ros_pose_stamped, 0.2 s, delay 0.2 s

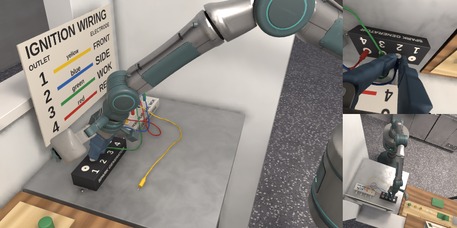R 733 362 936, 43 8 -90, -10 99 4, 10. Camera 221 803 1499, 42 -72 -55, -86 -52 1
pose: {position: {x: 0.7332, y: 0.3616, z: 0.9360}, orientation: {x: -0.044, y: 0.973, z: 0.031, w: 0.223}}
gripper: {position: 0.0098}

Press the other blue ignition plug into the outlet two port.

pose: {position: {x: 0.7333, y: 0.3617, z: 0.9305}, orientation: {x: -0.044, y: 0.973, z: 0.032, w: 0.223}}
gripper: {position: 0.0002}
